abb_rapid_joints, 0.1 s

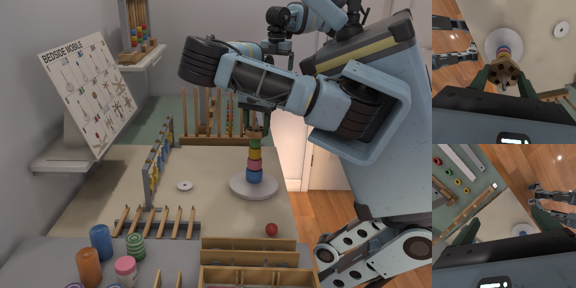R joints 148 64 -101 121 -70 97 -31, 404 -297 322, 0 0 -100, -100 3 0, 110. L joints 135 21 -102 124 -78 76 4, 349 41 217, 0 0 -100, 100 -9 0, 57. Torso joints 406. Base. Camera 6 1000 653, 41 -80 -43, -89 -45 -1
T_ROB_R: MoveAbsJ [147.6,63.8,-101.2,121.1,-70.1,97.1,-31.0], vmax, fine, tool0;
T_ROB_R: g_MoveTo 110.0;
T_ROB_L: MoveAbsJ [135.1,20.7,-102.1,123.8,-78.5,76.0,4.4], vmax, fine, tool0;
T_ROB_L: g_MoveTo 57.5;
Set_torso [405.6];
Set_base [0.0,0.0,0.0];

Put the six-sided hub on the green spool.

T_ROB_L: MoveAbsJ [135.3,20.3,-102.2,123.6,-78.5,76.3,4.6], vmax, fine, tool0;
T_ROB_L: g_MoveTo 74.5;
Set_base [-0.3,0.0,0.0];
